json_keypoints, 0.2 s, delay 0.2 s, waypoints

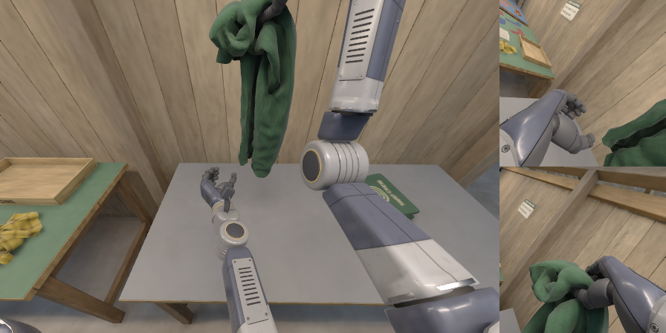R 636 -23 782, 50 41 -76, 59 48 65, 4, tips 23 38 124, 21 61 127, 2 55 126, -12 52 119, -28 50 109. L 544 81 397, 93 -31 -17, -32 -95 -1, 44, tips 15 -17 124, 21 -76 125, 4 -77 125, -12 -77 122, -27 -79 109. Base. Head 0 42. Camera 118 -1 814, 74 0 -67, 0 -100 0
{"right": {"points": [576.1, -72.8, 873.6, 629.1, -29.0, 774.5, 643.6, -17.3, 790.5], "thumb": [23.2, 38.2, 124.4], "index": [21.4, 60.7, 127.2], "middle": [2.2, 54.6, 125.5], "ring": [-12.1, 52.4, 119.5], "little": [-27.9, 49.9, 108.8]}, "left": {"points": [432.1, 118.4, 417.7, 533.8, 50.5, 396.5, 554.4, 111.1, 397.3], "thumb": [15.2, -17.3, 124.2], "index": [20.9, -76.1, 125.1], "middle": [4.2, -76.5, 125.4], "ring": [-12.3, -76.8, 121.7], "little": [-27.2, -79.3, 109.3]}, "base": [0.0, 0.0, 0.000], "head": [0.002, 0.734]}

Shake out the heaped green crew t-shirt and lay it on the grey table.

{"right": {"points": [575.9, -71.9, 874.3, 630.3, -28.2, 776.2, 642.3, -18.7, 789.1], "thumb": [20.8, 74.9, 105.0], "index": [19.4, 33.8, 115.9], "middle": [4.4, 42.9, 119.6], "ring": [-12.1, 52.2, 119.4], "little": [-27.9, 49.8, 108.8]}, "left": {"points": [449.5, 69.9, 426.7, 559.2, 15.5, 405.8, 571.7, 78.0, 405.9], "thumb": [15.4, -17.1, 124.2], "index": [20.9, -76.2, 125.0], "middle": [4.2, -75.7, 125.5], "ring": [-12.4, -77.3, 121.6], "little": [-27.2, -79.2, 109.3]}, "base": [-0.1, -0.1, 0.000]}
